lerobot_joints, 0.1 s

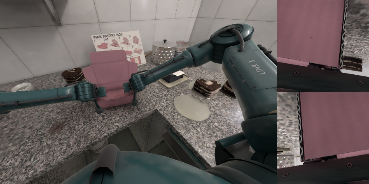R joints 109 26 -125 110 46 -60 104, 552 -100 40, 71 0 -71, 0 100 0, 7. L joints 91 33 -103 111 40 -73 91, 547 98 40, 71 -1 -71, 0 100 -1, 7. Torso joints 358. Base. Head -15 42. Camera 110 -23 413, 72 -19 -67, -26 -97 0
{"right_j1.pos": 108.8, "right_j2.pos": 25.8, "right_j3.pos": -124.7, "right_j4.pos": 109.8, "right_j5.pos": 46.3, "right_j6.pos": -60.3, "right_j7.pos": 103.7, "right_grip.pos": 6, "left_j1.pos": 90.8, "left_j2.pos": 33.1, "left_j3.pos": -103.2, "left_j4.pos": 110.9, "left_j5.pos": 39.7, "left_j6.pos": -72.7, "left_j7.pos": 90.7, "left_grip.pos": 6, "t1.pos": 358.1, "forward.pos": 0.0, "left.pos": 0.0, "turn_left.pos": 0.0, "pan.pos": -15.1, "tilt.pos": 42.0}

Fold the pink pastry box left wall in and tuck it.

{"right_j1.pos": 108.7, "right_j2.pos": 25.7, "right_j3.pos": -124.8, "right_j4.pos": 109.7, "right_j5.pos": 46.4, "right_j6.pos": -60.3, "right_j7.pos": 103.5, "right_grip.pos": 6, "left_j1.pos": 90.7, "left_j2.pos": 33.6, "left_j3.pos": -103.1, "left_j4.pos": 111.1, "left_j5.pos": 39.8, "left_j6.pos": -72.2, "left_j7.pos": 90.5, "left_grip.pos": 7, "t1.pos": 358.1, "forward.pos": 30.5, "left.pos": -21.4, "turn_left.pos": 5.8, "pan.pos": -15.2, "tilt.pos": 42.0}
